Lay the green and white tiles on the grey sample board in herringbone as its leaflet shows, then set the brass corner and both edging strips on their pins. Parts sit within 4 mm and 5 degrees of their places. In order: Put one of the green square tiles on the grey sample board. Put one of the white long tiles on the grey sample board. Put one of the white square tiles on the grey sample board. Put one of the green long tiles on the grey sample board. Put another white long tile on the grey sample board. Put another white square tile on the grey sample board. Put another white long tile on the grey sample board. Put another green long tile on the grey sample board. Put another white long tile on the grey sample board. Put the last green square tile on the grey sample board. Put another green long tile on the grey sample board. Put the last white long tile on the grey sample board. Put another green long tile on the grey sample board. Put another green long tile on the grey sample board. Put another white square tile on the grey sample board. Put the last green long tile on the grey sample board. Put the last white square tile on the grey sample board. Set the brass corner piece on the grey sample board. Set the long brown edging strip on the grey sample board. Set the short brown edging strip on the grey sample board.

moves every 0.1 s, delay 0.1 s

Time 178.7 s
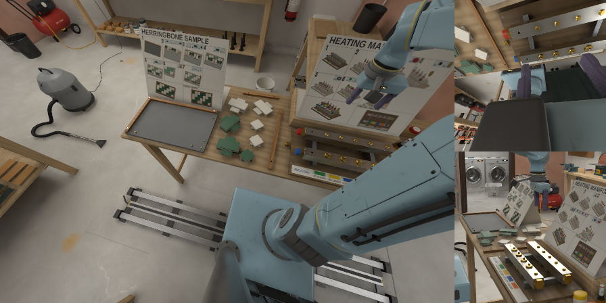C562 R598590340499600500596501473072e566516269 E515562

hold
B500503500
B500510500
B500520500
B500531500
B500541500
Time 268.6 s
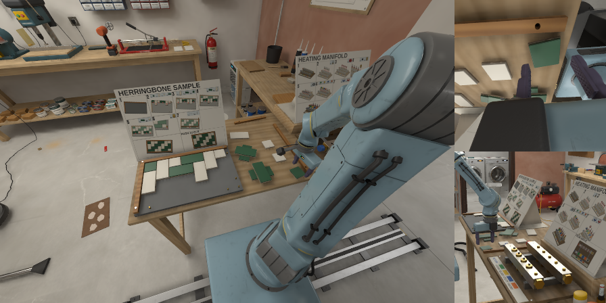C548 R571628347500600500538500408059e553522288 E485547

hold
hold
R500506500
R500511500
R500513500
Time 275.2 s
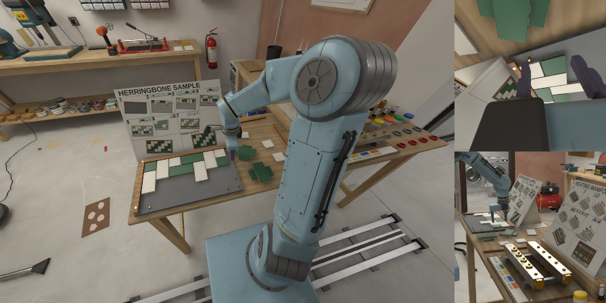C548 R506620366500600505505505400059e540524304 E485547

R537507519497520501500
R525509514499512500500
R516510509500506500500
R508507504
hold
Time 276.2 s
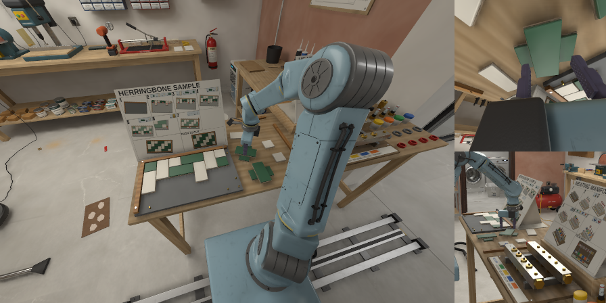C548 R523627375500600500473500404059e546528311 E485547

R499510500
R499507500
R500505500
hold
hold
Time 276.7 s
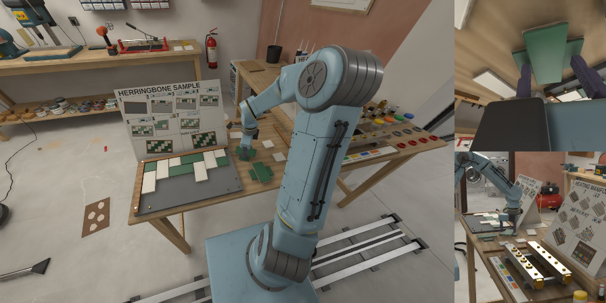C548 R523631375500600499474499404059e546530315 E485547

R500500500500500500482
hold
hold
hold
hold
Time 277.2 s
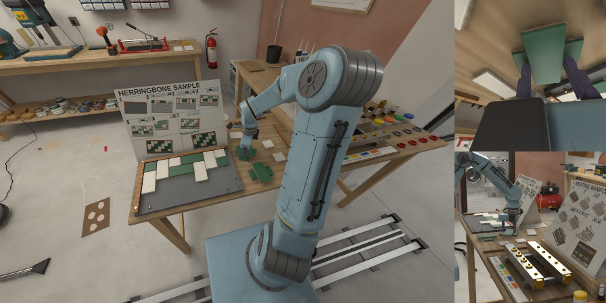C548 R523631375500600499474499404048e547530315 E485547

hold
R500500500500500500490
hold
hold
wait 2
R497491499
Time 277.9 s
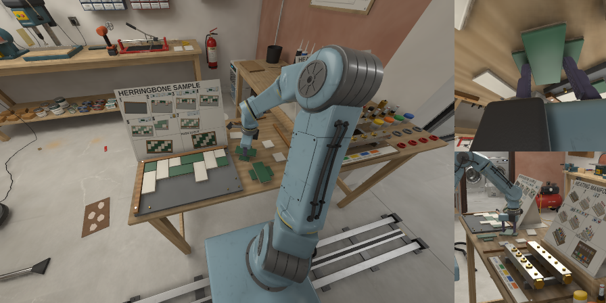C548 R523631375500600499474499404048e547530315 E485547

R492481496
R479475488501498500500
R466475481501495500500
R454480475501493499500e485491480
R448487472501491499500
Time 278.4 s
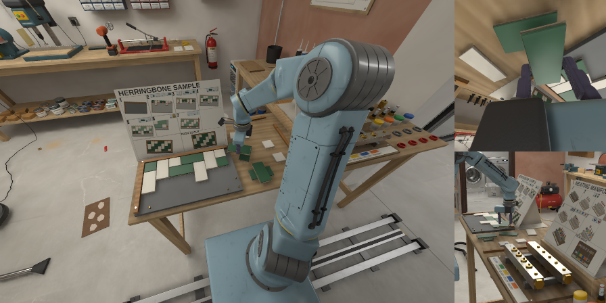C548 R512621369500600501478501402048e542526307 E485547

R446493471501490500500
R445496470502488500500
R446498471502487500500
R445498471502487501500
R444499471502488501500
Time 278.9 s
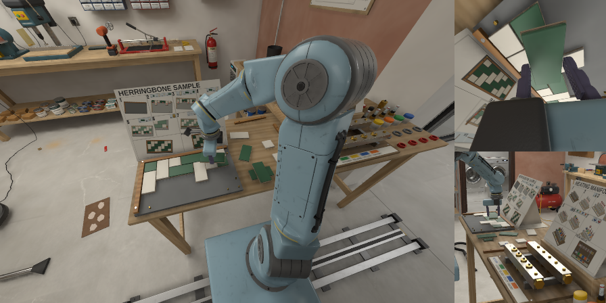C548 R482618353501600504500504400048e533524301 E485547

R444500470502488500500e482505509
R445502470501489500500
R447504472501490501500
R451511474501491501500
R460516478501494501500
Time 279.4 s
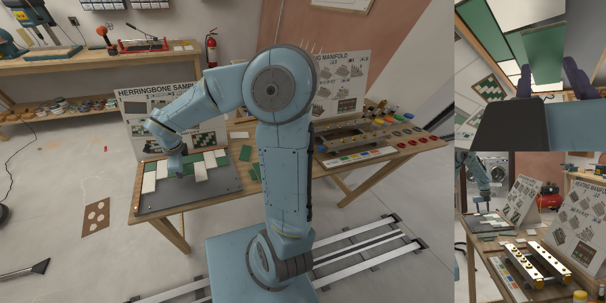C548 R452619337499600507520507402048e521527306 E485547

R475518487501497501500
R488517493
R497510498
hold
R500500500
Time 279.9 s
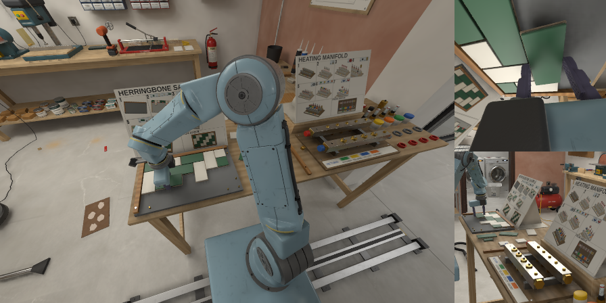C548 R443627332498600508524509403048e511531311 E485547

R500500500
hold
R500499500499499499500
R500500501
R500503501
R500505500
